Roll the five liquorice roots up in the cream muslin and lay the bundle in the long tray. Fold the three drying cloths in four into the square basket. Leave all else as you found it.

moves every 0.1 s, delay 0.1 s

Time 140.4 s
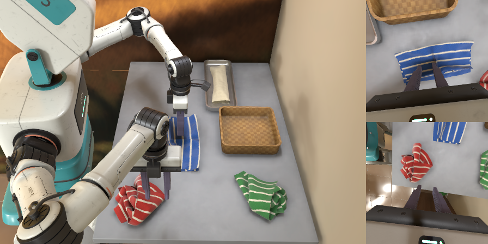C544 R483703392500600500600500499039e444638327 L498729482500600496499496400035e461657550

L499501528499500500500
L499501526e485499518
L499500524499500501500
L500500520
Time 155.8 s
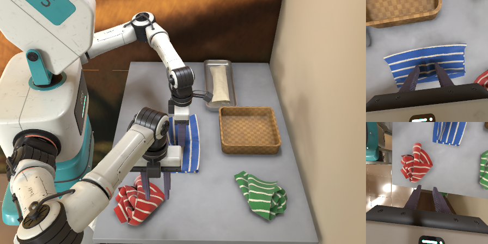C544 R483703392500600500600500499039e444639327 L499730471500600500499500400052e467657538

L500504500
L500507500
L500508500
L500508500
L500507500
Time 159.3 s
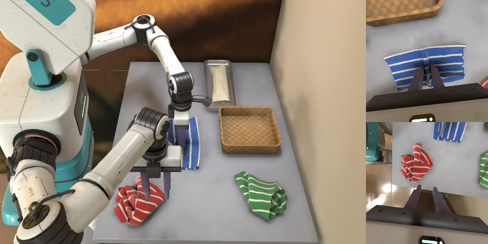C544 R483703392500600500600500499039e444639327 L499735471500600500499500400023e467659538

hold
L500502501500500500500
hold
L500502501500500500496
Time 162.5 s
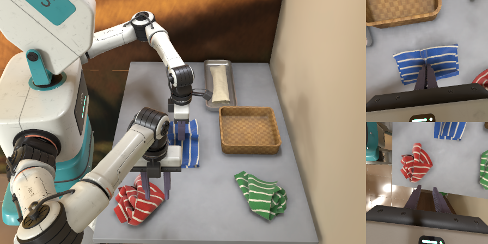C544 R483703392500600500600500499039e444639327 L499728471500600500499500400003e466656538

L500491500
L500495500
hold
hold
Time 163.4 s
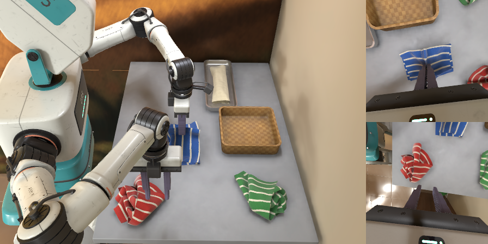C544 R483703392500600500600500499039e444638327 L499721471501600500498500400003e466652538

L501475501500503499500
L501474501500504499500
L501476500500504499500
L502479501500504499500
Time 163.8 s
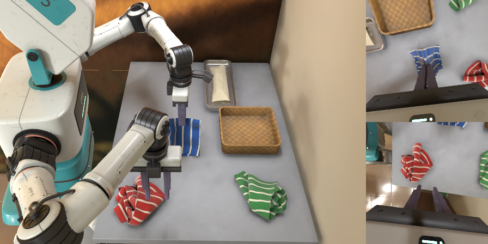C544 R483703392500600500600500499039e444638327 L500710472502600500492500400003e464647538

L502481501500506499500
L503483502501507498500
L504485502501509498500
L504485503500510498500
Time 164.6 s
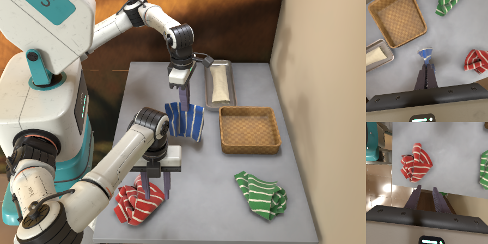C544 R483703392500600500600500499039e444638327 L503696474507600500464503407003e462642538

L507497504501517498500
L507498504502517498500
L508498505502518498500
L509498505502519499500
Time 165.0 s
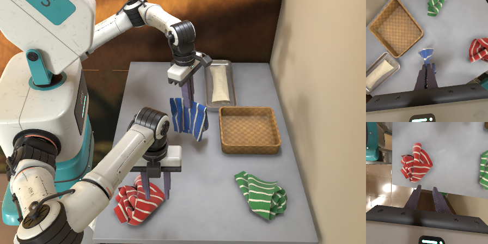C544 R483703392500600500600500499039e444638327 L506695475510600500444506417003e462643539

L509498505502519499500
L508498504502519498500
L508498505502519498500
L508498505502519498500
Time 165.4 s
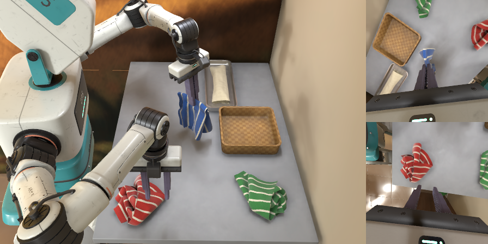C544 R483703392500600500600500499039e444638327 L510694477512599500423509437003e463644539

L509499505502518499500
L508499505503518499500e499497500
L508499504503517498500e499498501
L507498504502516498500
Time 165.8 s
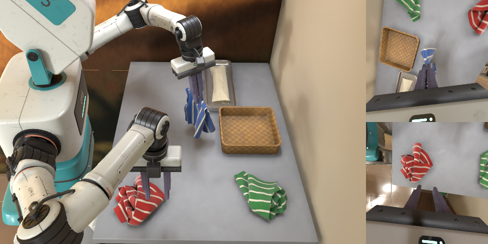C544 R483703392500600500600500499039e444638327 L514693480514599500408514464003e462644540

L507499504502516499500
L507499504502515499500
L506499503502513499500
L505499503502511499500
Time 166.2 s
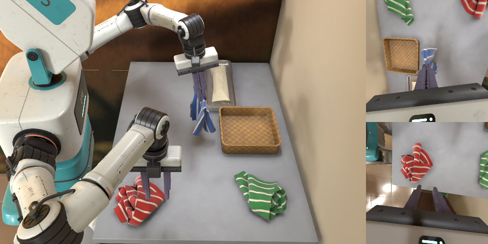C544 R483703392500600500600500499039e444638327 L517693481516599500402516485003e462645540

L504499503502509499500
L504499502502508499500
hold
hold
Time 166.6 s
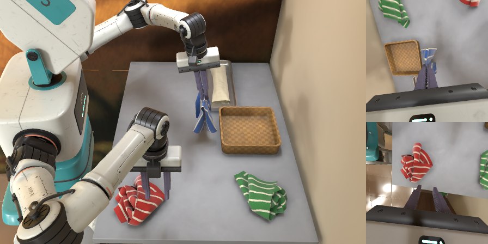C544 R483703392500600500600500499039e444638327 L519692483517598500402517500003e463645540

hold
hold
hold
hold
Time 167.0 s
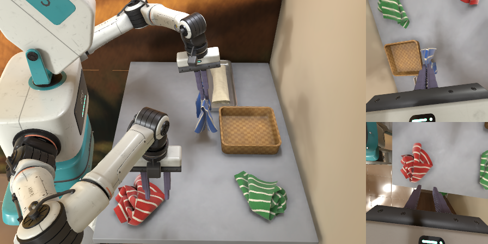C544 R483703392500600500600500499039e444638327 L519692483518598500402518501003e463645540

hold
L500500500500501500500
hold
hold
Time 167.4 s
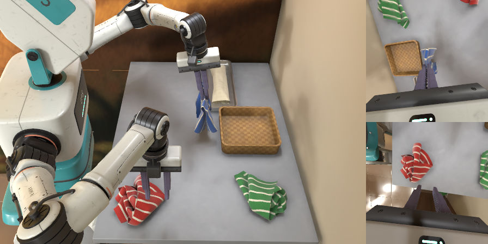C544 R483703392500600500600500499039e444638327 L519692483518598500402518501003e463645540

hold
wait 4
L504505500
L509510500500500499500
L512513500
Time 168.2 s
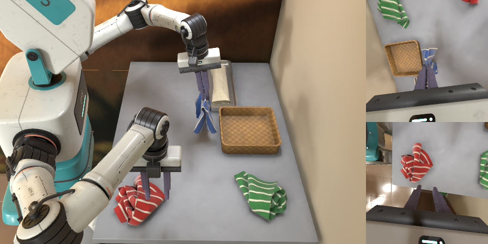C544 R483703392500600500600500499039e444638327 L520694483518598500402518501003e463645540

L514514500500500498500
L515515500500500497500
L515514500
L516512500500500498500
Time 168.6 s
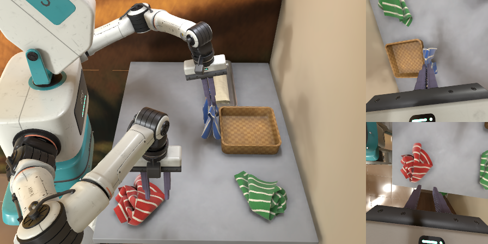C544 R483703392500600500600500499039e444638327 L526700483520598500402520501003e464649539

L517510500500500498500
L518510500500500497500
L518510500500500497500
L519509500500500497500
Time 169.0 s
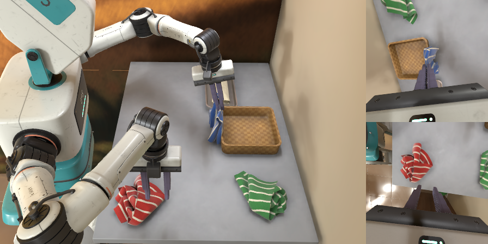C544 R483703392500600500600500499039e444638327 L534705482523597500403523501003e466651536

L519508500500500497500
L519508500500500497500
L519507500500500497500
L518507499500500497500
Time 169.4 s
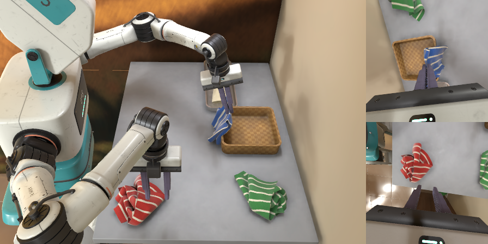C544 R483703392500600500600500499039e444638327 L542708483527596500404527501003e468654532

L517506500500500497500
L517506500500501497500
L516505500500500497500
L516505500500500496500
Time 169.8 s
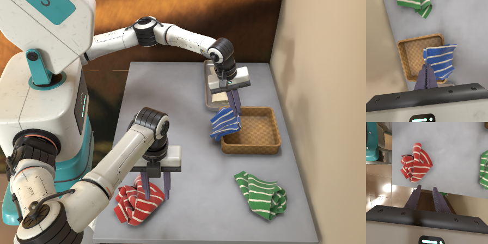C544 R483703392500600500600500499039e444638327 L550711482530595500405530501003e470656528

L516505500500500496500
L515505500500500497500
L513506500500500497500
L513507500500500496500
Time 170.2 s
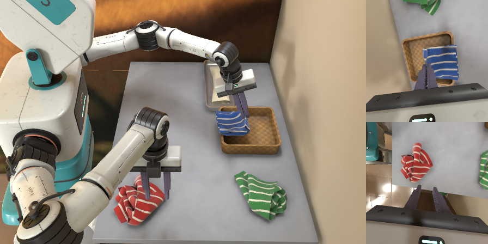C544 R483703392500600500600500499039e444638327 L556713482535594500406535501003e471658525

L512507500500500496500
L511508500500500497500
L511509500500500497500
L511510500500500497500
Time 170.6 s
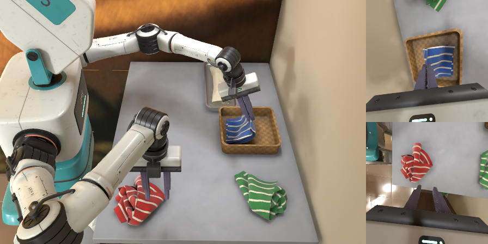C544 R483703392500600500600500499039e444638327 L562717482539592500408539501003e472660523

L510510500500500496500
L508510500
L507510500500500497500
L507510500500500497500
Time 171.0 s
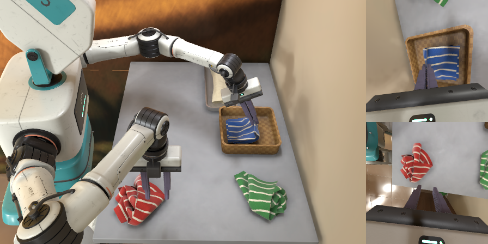C544 R483703392500600500600500499039e444638327 L566721482543590500410543501003e472663522

L507511500
L506511500500500498500
L505511499
L504510500500500498500
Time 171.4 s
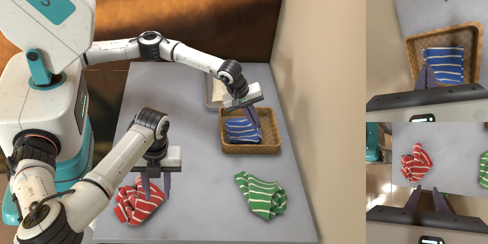C544 R483703392500600500600500499039e444638327 L569727482546589500411546501003e473666520

L504508500
hold
hold
hold
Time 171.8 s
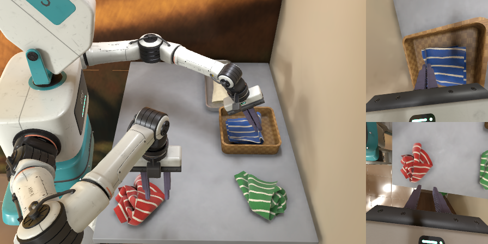C544 R483703392500600500600500499039e444638327 L570729482547588500412547501003e473668520

L500500500
L500499500
L498491500500500501500
L496481500500500502500
L494474500500500503500
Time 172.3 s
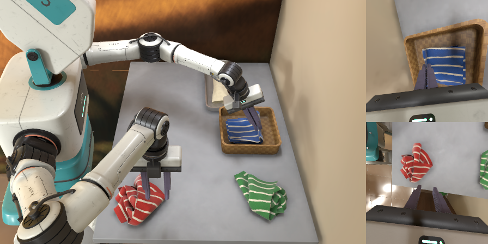C544 R483703392500600500600500499039e444638327 L569726482546589500411546501003e473667520

L494471500500500503500
L492471500500500504500
L491470500500500504500
L488468500500500503500
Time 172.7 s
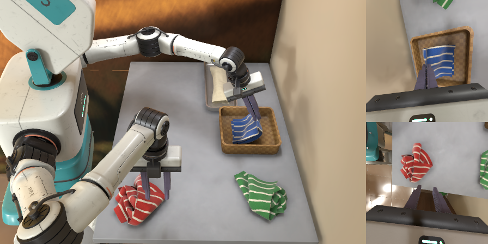C544 R483703392500600500600500499039e444638327 L566714482541591500409541501003e472660519

L483465499500500503500
L478464500500500504500
L475465500500500505500
L472473500500500504500
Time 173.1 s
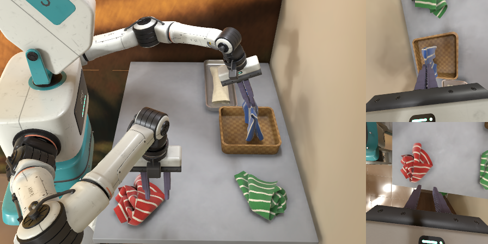C544 R483703392500600500600500499039e444638327 L558698482537593500407537501003e471652521

L470482500500500504500
L467491501500500505500
L463498500500500505500
L460503500500500504500
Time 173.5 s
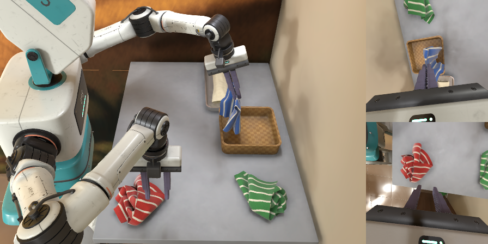C544 R483703392500600500600500499039e444638327 L544691482532595500405532501003e468647528

L460505500500500503500
L467506500
L478507500500500502500
L491510500
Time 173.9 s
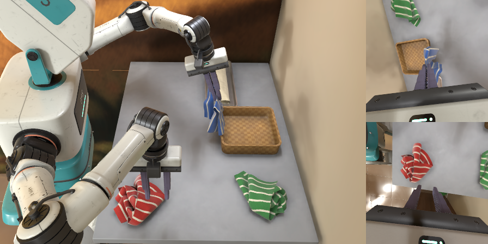C544 R483703392500600500600500499039e444638327 L529693483529596500404529501003e464647539

L500514500
L505519500500500500500e501505501
L508522500500500499500
L510522500500500498500
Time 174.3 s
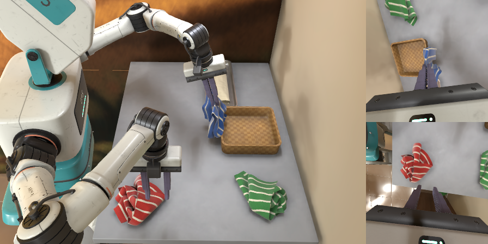C544 R483703392500600500600500499039e444638327 L529700482528596500404528501003e464649540

L511522500500500498500
L512520500500501498500
L514518499500501498500
L517517500500500498500
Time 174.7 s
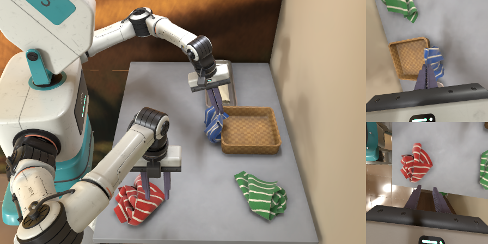C544 R483703392500600500600500499039e444638327 L534710482531595500405531501003e466654540

L519516500500500497500
L520515500
L520513500500500498500
L520511499500500498500
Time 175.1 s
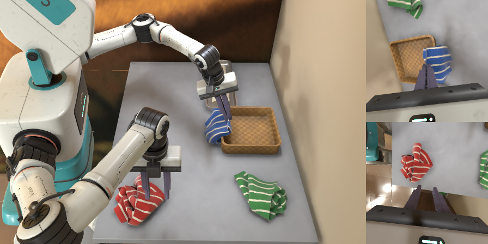C544 R483703392500600500600500499039e444638327 L542716482533594500406533501003e467657537

L519511500500500498500
L519510500500500498500
L518509500500500498500
L518508499500500498500
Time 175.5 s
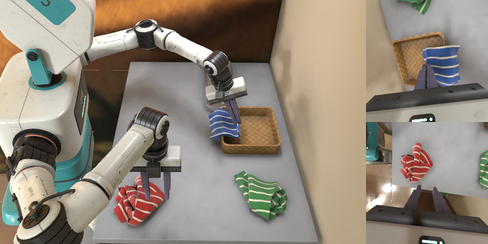C544 R483703392500600500600500499039e444638327 L550721482535594500406535501003e470661532

L517507500500500498500
L516507500500500498500
L515508500500500498500
L515507500500500498500
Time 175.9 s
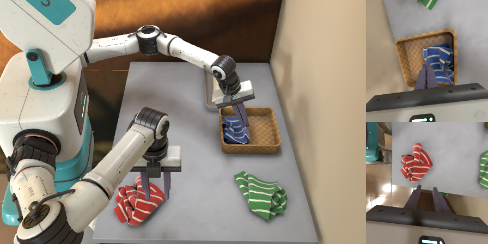C544 R483703392500600500600500499039e444638327 L559725482538593500407538501003e472664525

L514506500500500498500
L512506500500500498500
L511505499500500498500
L510503500500500498500
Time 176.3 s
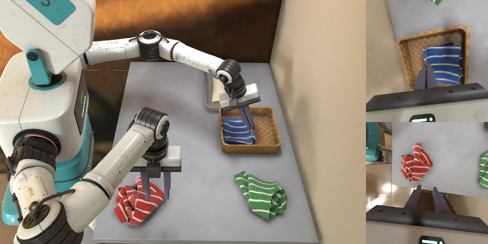C544 R483703392500600500600500499039e444638327 L563728482539592500408539501003e473666522

L509503500500500498500
L508503500
L507502500500500499500
L506502499
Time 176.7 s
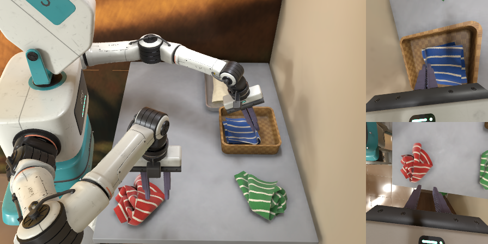C544 R483703392500600500600500499039e444638327 L567729482541591500409541501003e473667518

L504501500500500499500
L502501500
L501500500500500499500
hold
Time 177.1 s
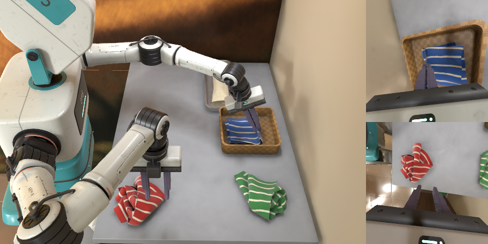C544 R483703392500600500600500499039e444638327 L569729482542591500409542501003e473668516

hold
L500500500500500500513
hold
hold
hold
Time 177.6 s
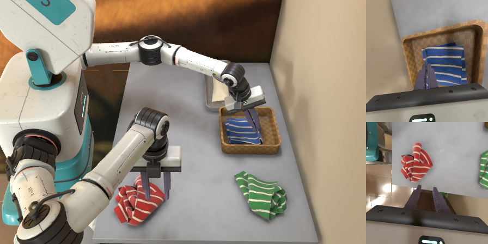C544 R483703392500600500600500499039e444638327 L569729482543590500410543501015e473668517

hold
L502500500
L505500500500500499500
L508500500500500497500
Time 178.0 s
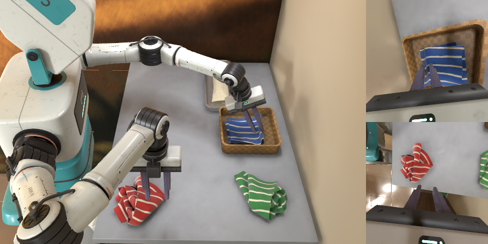C544 R483703392500600500600500499039e444638327 L569729482543590500410543501016e473668516

L510499501500500495500
L510499500500500495500
L510499500500500496500
L509499500500500496500
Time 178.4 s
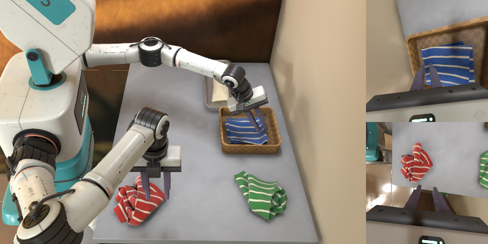C544 R483703392500600500600500499039e444638327 L574729482548588500412548501016e473668515

L506498500500500497500
L502494501500500498500
L500488500500500498500
L498482501
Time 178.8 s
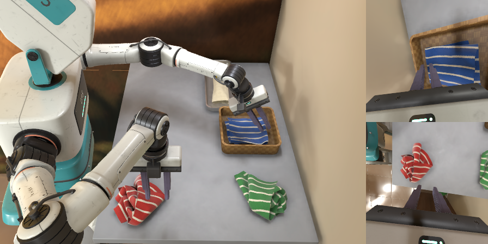C544 R483703392500600500600500499039e444638327 L576727482552585500415552501016e473668515

L496477501500500499500
L495477501
L494480501
L492486501
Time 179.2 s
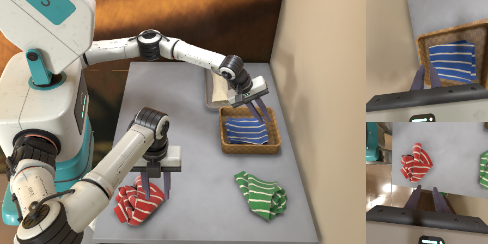C544 R483703392500600500600500499039e444638327 L574718482553585500415553501016e473664519

L490489503500500501500
L486491504500500503500
L482490505500500504500
L477491506500500504500
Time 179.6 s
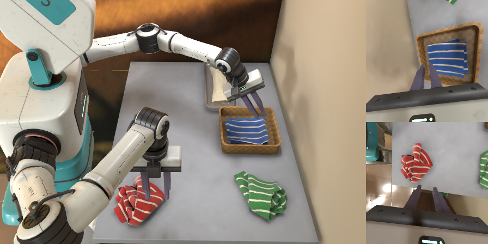C544 R483703392500600500600500499039e444638327 L569713484551586500414551501016e472660524

L474492507500500505515
L472492508500500506500
L470493509500500507500
L468493510500500508500
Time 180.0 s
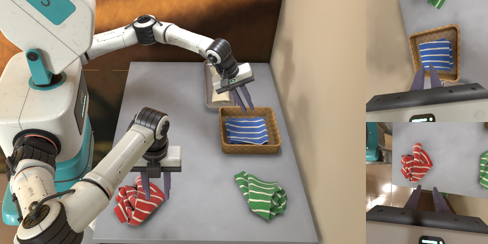C544 R483703392500600500600500499039e444638327 L557709487545589500411545501019e469657533

L466493510500500508500
L465494510500500508500
L465494510500500509500
L465494510500500509500
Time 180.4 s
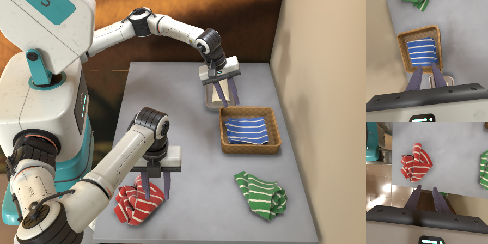C544 R483703392500600500600500499039e444638327 L542706492534594500406534501031e465654541

L465495510500500509500
L466496510500500508500
L467496509500500508500
L469496509500500508500
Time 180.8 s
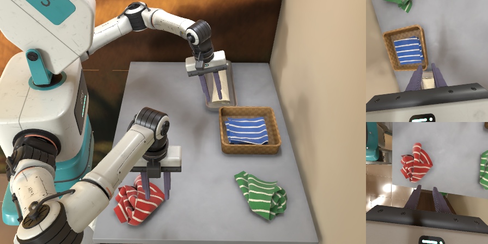C544 R483703392500600500600500499039e444638327 L527704496523597500403523501031e460652548

L471496508500500507500
L473496507500500507500
L476496507500500506500
L481497506500500505500
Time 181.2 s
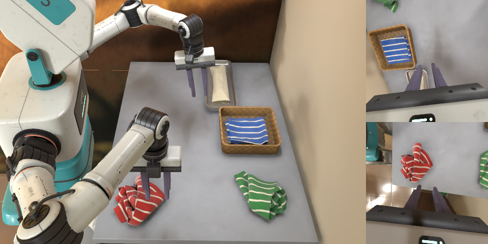C544 R483703392500600500600500499039e444638327 L514702500513599500401513501031e457651554

L485497504500500504500e495497505
L492498502e497496502
L497500501
hold
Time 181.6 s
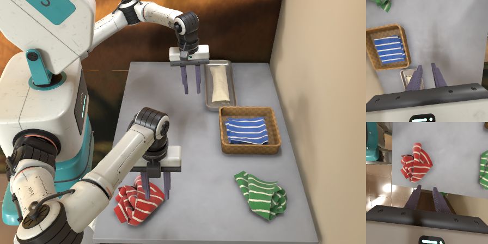C544 R483703392500600500600500499039e444638327 L509701501509600500400509501031e454650556

R500500500
R499501501500500500495
R497503504
R493505508
R490507512500501500500
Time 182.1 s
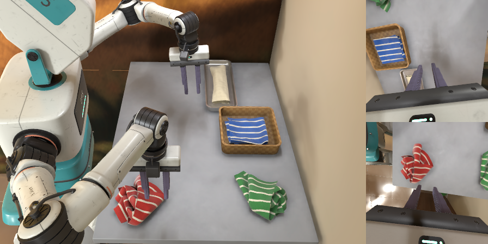C544 R482704393500600500600500499035e445638327 L509701501509600500400509501031e454650556

R489509514
R488510515500501500500
R487510516e506492508
R487510516500501500500e506491509
